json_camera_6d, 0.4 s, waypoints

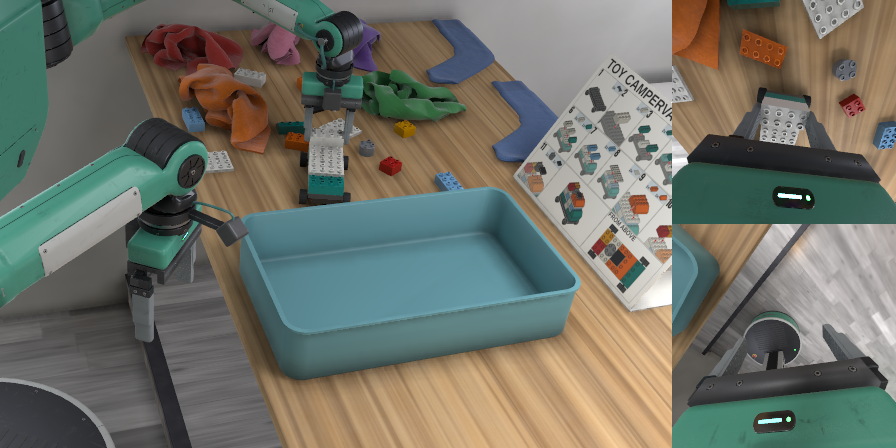R -210 95 1224, -10 81 57, -28 53 -80, 110. L -17 -169 1900, -10 82 56, 99 7 7, 63. Base. Camera 1025, 10 -81 -57
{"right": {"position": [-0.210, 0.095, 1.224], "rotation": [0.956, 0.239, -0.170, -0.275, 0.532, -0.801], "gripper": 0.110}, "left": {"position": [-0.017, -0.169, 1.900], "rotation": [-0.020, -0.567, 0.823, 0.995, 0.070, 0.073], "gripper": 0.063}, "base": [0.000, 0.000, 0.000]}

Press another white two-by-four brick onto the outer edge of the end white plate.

{"right": {"position": [-0.208, 0.094, 1.225], "rotation": [0.956, 0.240, -0.169, -0.275, 0.530, -0.802], "gripper": 0.110}, "left": {"position": [-0.016, -0.169, 1.902], "rotation": [-0.020, -0.567, 0.823, 0.995, 0.072, 0.074], "gripper": 0.077}, "base": [0.000, 0.000, 0.000]}
